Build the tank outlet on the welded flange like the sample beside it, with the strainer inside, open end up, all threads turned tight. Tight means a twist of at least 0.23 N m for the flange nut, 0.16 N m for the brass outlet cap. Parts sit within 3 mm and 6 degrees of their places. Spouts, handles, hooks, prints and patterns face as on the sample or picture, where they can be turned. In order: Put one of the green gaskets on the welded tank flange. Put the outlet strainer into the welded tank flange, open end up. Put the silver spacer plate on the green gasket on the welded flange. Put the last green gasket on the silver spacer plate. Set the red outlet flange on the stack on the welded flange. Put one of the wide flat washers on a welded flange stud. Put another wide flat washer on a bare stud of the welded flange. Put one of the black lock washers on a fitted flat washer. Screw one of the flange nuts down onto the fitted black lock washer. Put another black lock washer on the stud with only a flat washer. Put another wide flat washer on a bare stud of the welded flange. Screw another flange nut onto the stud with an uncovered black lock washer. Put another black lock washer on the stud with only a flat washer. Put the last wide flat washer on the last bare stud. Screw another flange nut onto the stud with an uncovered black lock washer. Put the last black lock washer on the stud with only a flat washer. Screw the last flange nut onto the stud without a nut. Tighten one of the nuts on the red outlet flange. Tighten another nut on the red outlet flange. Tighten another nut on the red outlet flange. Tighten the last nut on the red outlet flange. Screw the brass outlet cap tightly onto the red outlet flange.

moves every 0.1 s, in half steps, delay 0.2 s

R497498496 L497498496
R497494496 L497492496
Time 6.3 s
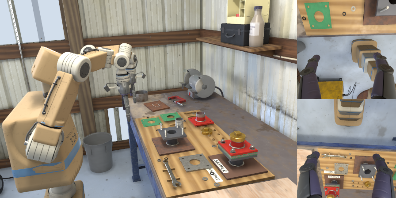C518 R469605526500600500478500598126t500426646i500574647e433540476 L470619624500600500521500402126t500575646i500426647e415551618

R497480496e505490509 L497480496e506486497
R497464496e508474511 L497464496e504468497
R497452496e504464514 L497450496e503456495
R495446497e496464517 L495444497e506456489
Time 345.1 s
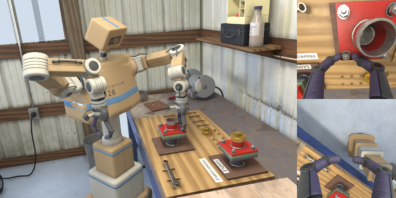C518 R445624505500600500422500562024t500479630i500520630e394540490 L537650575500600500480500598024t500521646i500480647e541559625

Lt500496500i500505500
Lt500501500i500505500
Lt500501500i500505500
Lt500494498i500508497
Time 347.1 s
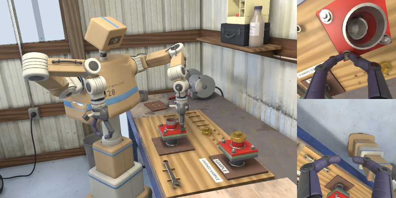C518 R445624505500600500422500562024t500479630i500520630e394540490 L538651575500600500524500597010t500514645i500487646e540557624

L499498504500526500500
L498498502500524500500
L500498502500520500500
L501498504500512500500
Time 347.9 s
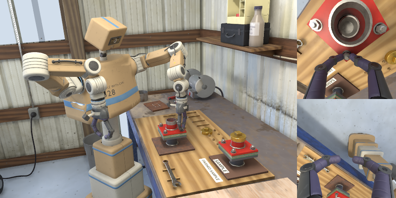C518 R445624505500600500422500562024t500479630i500520630e394540490 L538651575500600500546500589011t500515646i500487646e539555624

hold
hold
L500498502500510500500
L500498502500518500500
L500498502500522500500
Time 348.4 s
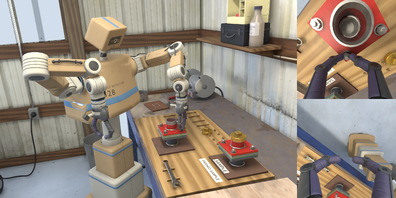C518 R445624505500600500422500562024t500479630i500520630e394540490 L538651575500600500546500589011t500514646i500487647e539555624

L499498504500524500500
L498498502500524500500
L500498502500522500500
L500498502500514500500
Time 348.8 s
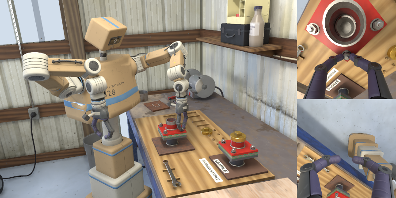C518 R445624505500600500422500562024t500479630i500520630e394540490 L538651575500600500560500580011t500514646i500487646e539554624

hold
hold
L498498502498510500500
L498498502498518500500
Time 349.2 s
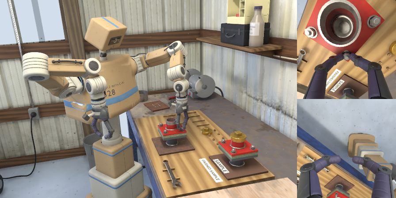C518 R445624505500600500422500562024t500479630i500520630e394540490 L538651575500600500564500576011t500514646i500487646e538554623

L500498502500520500500
L498498502500520498500
L498498502500520498500
L500498502500520500500
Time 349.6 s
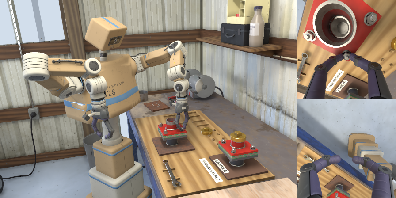C518 R445624505500600500422500562024t500479630i500520630e394540490 L538651575500600500574500568011t500515646i500487646e538554624

hold
L498498502500506500500
hold
hold
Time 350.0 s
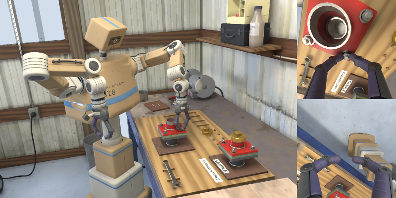C518 R445624505500600500422500562024t500479630i500520630e394540490 L538651575500600500579500561011t500515646i500487646e538553623

L500498502500508500500
L500498502500514500500
L498498502500518500500
L498498502500518500500
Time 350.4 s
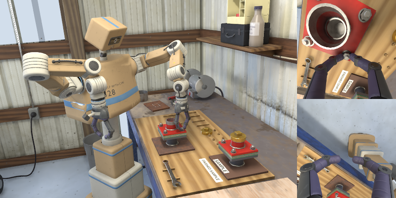C518 R445624505500600500422500562024t500479630i500520630e394540490 L538651575500600500582500557011t500515646i500487646e538553623

L500498502500518500500
L500498502500518500500
hold
hold
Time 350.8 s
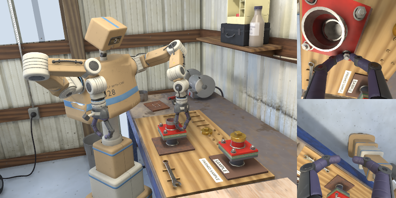C518 R445624505500600500422500562024t500479630i500520630e394540490 L538651575500600500588500547011t500515646i500487647e537553623

hold
Lt500488495i500519492
Lt500501500i500501500
Lt500502500i500498500
L499498504t500504500i500496500
Lt500505500i500494500
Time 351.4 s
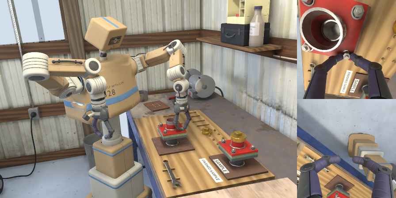C518 R445624505500600500422500562024t500479630i500520630e394540490 L538651575500600500589500546015t500517646i500485647e537552623

Lt500505500i500494500
Lt500502500i500496500
Li500499500
hold
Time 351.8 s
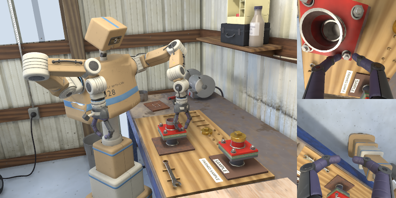C518 R445624505500600500422500562024t500479630i500520630e394540490 L538651575500600500589500545026t500522646i500479647e537552623

hold
L498498502498482500500e497500496
L499498504498448500500
L499496504500422500500
L499498504500414500500
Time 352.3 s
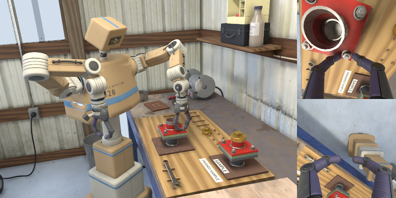C518 R445624505500600500422500562024t500479630i500520630e394540490 L538651575500600500580500560025t500521646i500479647e538553623

L499498504500414500500
L500498502500412500500
L498498502500414500500e504514497
L499498504500412500500
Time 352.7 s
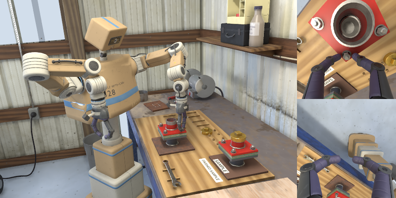C518 R445624505500600500422500562024t500479630i500520630e394540490 L538651575500600500528500596025t500521646i500479647e540557624

L499498504500432500500
L499498504500466500500
hold
hold
